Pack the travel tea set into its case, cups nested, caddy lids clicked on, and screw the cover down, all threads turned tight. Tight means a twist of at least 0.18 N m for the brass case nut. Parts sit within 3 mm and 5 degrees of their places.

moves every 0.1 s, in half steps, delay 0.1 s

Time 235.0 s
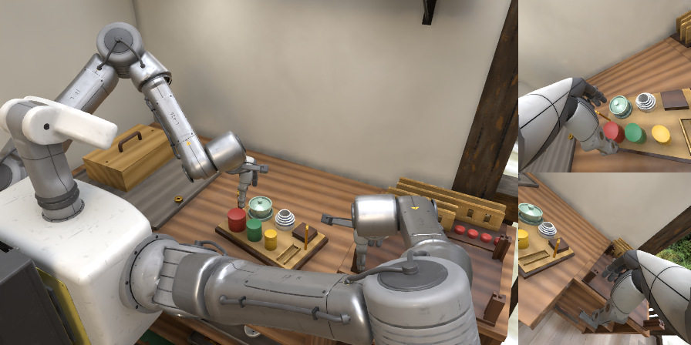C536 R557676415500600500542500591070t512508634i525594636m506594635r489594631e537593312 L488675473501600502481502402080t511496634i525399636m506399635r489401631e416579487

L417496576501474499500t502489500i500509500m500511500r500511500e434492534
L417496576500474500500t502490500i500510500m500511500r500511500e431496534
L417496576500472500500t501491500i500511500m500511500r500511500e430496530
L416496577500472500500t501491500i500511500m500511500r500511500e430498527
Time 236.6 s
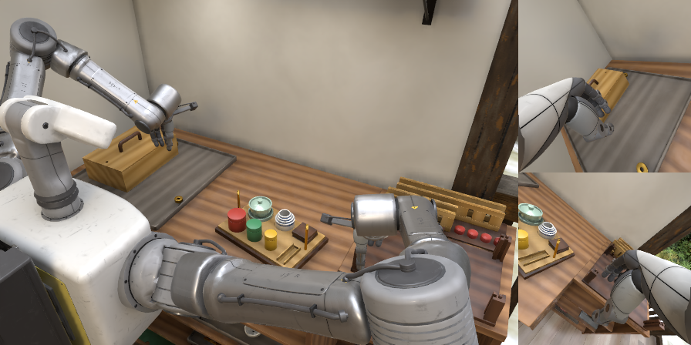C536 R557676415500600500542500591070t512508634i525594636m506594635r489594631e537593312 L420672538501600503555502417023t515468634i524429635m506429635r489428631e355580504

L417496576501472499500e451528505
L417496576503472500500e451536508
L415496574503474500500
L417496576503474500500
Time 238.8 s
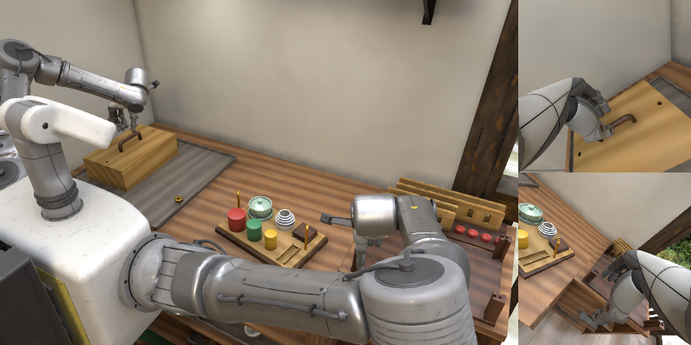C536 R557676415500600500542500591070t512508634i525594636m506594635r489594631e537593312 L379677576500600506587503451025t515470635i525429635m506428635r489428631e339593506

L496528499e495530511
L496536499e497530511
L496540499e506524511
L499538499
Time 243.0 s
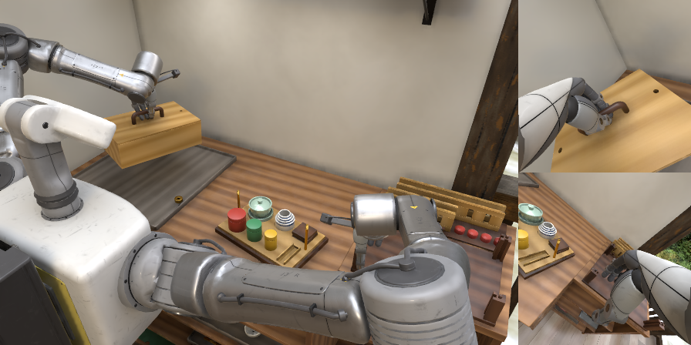C536 R557676415500600500542500591070t512508634i525594636m506594635r489594631e537593312 L410654551502600506558504419000t518451632i526443635m507447632r488448630e341582501

L586498427499536499500t501469483e548488505
L586498427499536499500t501469483e551488504
L586498427499536499500t501469483i494523488e555488503
L586496427499536499500t501469483e558490503
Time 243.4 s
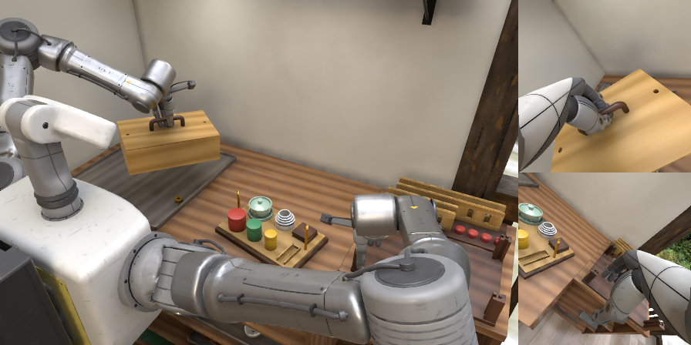C536 R557676415500600500542500591070t512508634i525594636m506594635r489594631e537593312 L429654536503600505535503407000t518451632i526443635m507447632r488448630e350579502

L586496427499536499500t501469483e562492501
L586496427499536499500t501469483i494523488e564492500
L585496429499536499500t501469483e565494498
L585496429499536499500t501469483e566496497
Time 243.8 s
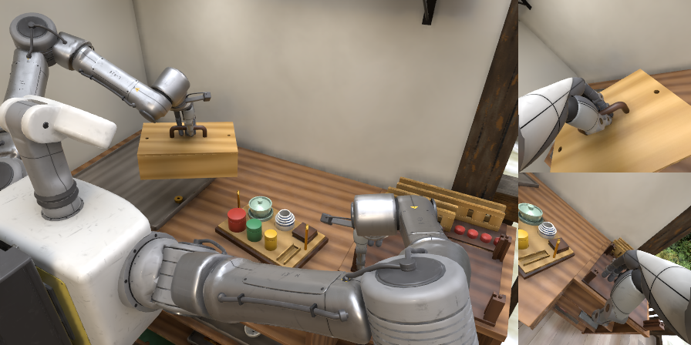C536 R557676415500600500542500591070t512508634i525594636m506594635r489594631e537593312 L447654521504600504510503401000t518451632i526443635m507447632r488448630e362577502

L585496429499536499500t501469483e568498496
L585496429499536499500t501469483e569500494
L586496427500534497500t500469483e571504493
L585496429500534497500t500469483e570504490
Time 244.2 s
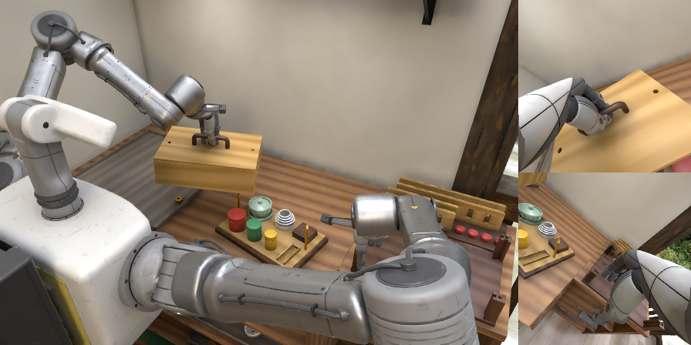C536 R557676415500600500542500591070t512508634i525594636m506594635r489594631e537593312 L466654506505600502484503401000t518451632i525443635m507447632r488448630e376576501

L585498429499536499500t500469483e570506487
L586496430499536499500t500469483e570508484
L583496430500536497500t500469483i495524487e569510483
L580494433500534497500t500469483e566512483
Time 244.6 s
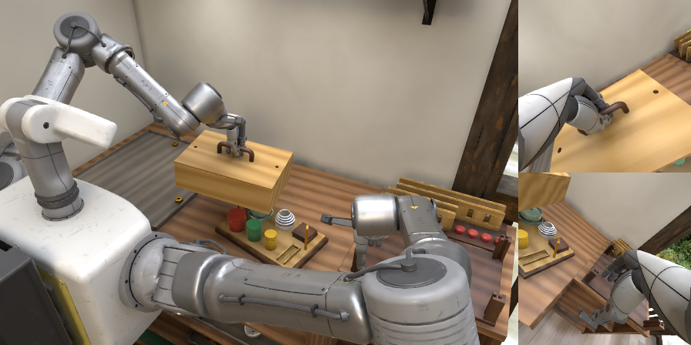C536 R557676415500600500542500591070t512508634i525594636m506594635r489594631e537593312 L484655491505600500460502409000t518451632i525443635m507447632r488448630e391576498

L574494440499530499500t500469483e562514484
L562496449499526499500t500469483e553514485
L551498458500522497500t499469483e544512486
L537500467500518497500t504466480i496524488r501502499
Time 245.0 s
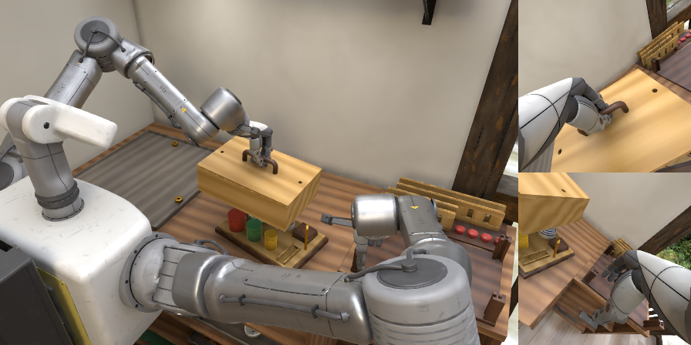C536 R557676415500600500542500591070t512508634i525594636m506594635r489594631e537593312 L500655478505600499440502420000t518451632i524443635m507447632r488448630e404578494

L524504478501512499500t504466480
L510510490t504466480
L501508499t504467480
Lt504467480
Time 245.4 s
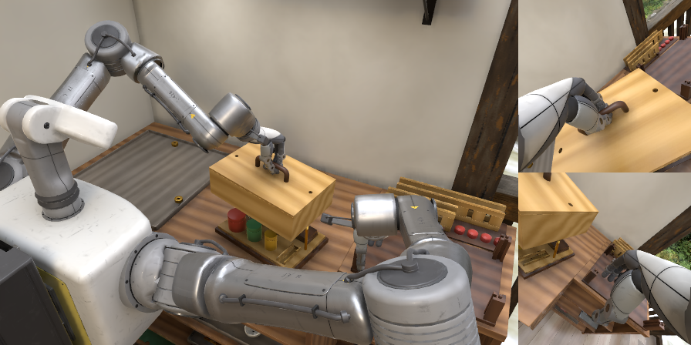C536 R557676415500600500542500591070t512508634i525594636m506594635r489594631e537593312 L507657473505600499433503426000t519451632i524442635m507446632r489447630e409580493

Lt504467480
Lt504467481
Lt504467481
Lt504467481r500502499
Lt504467480
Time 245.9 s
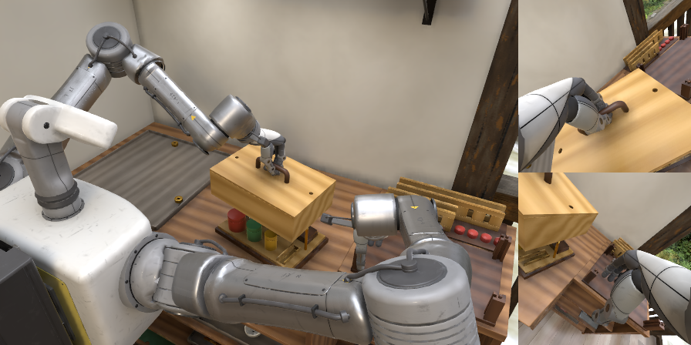C536 R557676415500600500542500591070t512508634i525594636m506594635r489594631e537593312 L507657473505600499433503426000t519450632i524442635m507446632r489447630e409581493

L494496500t504467480
Lt504467480
Lt504467480
Lt504467480
